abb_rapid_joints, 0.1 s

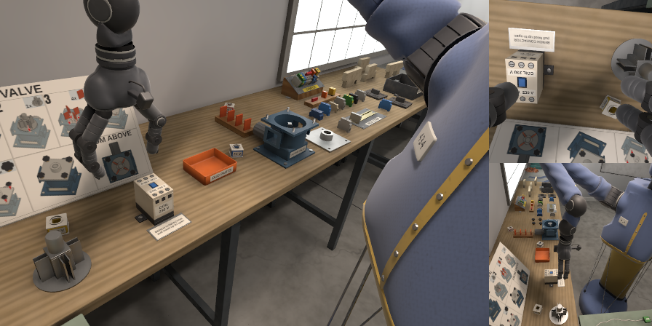R joints 126 29 -118 121 -67 19 125, 653 -102 1077, 4 -2 -100, 59 81 1, 97, tips 0 -62 177, 15 57 178, -15 58 178. Torso joints 693. Base. Camera 386 403 1424, 6 -84 -54, -99 -13 10
MoveAbsJ [125.5,28.7,-118.4,120.7,-67.2,18.8,124.6], vmax, fine, tool0;
g_MoveTo 96.8;
Set_thumb [0.0,-61.8,176.7];
Set_index [15.2,57.4,177.9];
Set_middle [-15.2,57.6,177.9];
Set_torso [693.5];
Set_base [0.0,0.0,0.0];

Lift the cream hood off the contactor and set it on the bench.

MoveAbsJ [125.1,33.5,-121.3,122.0,-67.0,17.4,121.0], vmax, fine, tool0;
g_MoveTo 90.1;
Set_thumb [0.0,-60.8,176.7];
Set_index [15.2,56.4,177.9];
Set_middle [-15.2,56.7,177.9];
Set_torso [692.6];
Set_base [0.0,-0.1,0.0];
